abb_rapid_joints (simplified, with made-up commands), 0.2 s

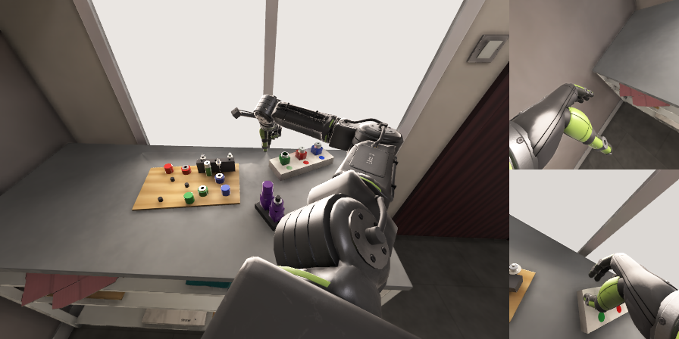R joints 126 104 -125 93 48 -77 69, 328 -691 114, -2 0 -100, 29 -96 -1, 33, tips 15 23 124, 24 71 126, 6 71 125, -10 41 65, -22 40 59. L joints 66 18 -40 93 32 -104 40, 580 111 231, 0 0 -100, -100 0 0, 96, tips 15 12 123, 21 -106 124, 4 -106 125, -13 -107 122, -28 -104 102. Torso joints 378. Base. Head -63 41. Camera 61 -78 575, 35 -67 -66, -89 -46 0
T_ROB_R: MoveAbsJ [126.2,103.7,-125.2,93.0,47.6,-76.7,68.7], v10, fine, tool0;
T_ROB_R: g_MoveTo 33.0;
T_ROB_R: Set_thumb [15.2,22.9,124.3];
T_ROB_R: Set_index [23.8,70.8,125.6];
T_ROB_R: Set_middle [6.1,71.2,125.5];
T_ROB_R: Set_ring [-9.7,40.9,65.4];
T_ROB_R: Set_little [-21.7,39.7,58.7];
T_ROB_L: MoveAbsJ [66.0,17.9,-39.6,92.9,32.2,-104.2,39.9], v10, fine, tool0;
T_ROB_L: g_MoveTo 96.0;
T_ROB_L: Set_thumb [15.0,12.0,123.1];
T_ROB_L: Set_index [21.1,-105.6,124.2];
T_ROB_L: Set_middle [4.0,-106.2,125.3];
T_ROB_L: Set_ring [-12.6,-106.9,121.5];
T_ROB_L: Set_little [-28.2,-104.4,102.2];
Set_torso [378.1];
Set_base [0.0,0.0,0.0];
Set_head [-62.5,41.2];

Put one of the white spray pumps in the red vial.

T_ROB_R: MoveAbsJ [124.4,95.7,-128.9,94.6,50.4,-76.4,77.6], v300, fine, tool0;
T_ROB_R: g_MoveTo 33.3;
T_ROB_R: Set_thumb [15.0,23.1,124.3];
T_ROB_R: Set_index [23.8,71.5,124.8];
T_ROB_R: Set_middle [6.1,71.1,125.5];
T_ROB_R: Set_ring [-9.8,40.1,65.7];
T_ROB_R: Set_little [-21.7,39.8,58.7];
Set_head [-62.4,41.2];
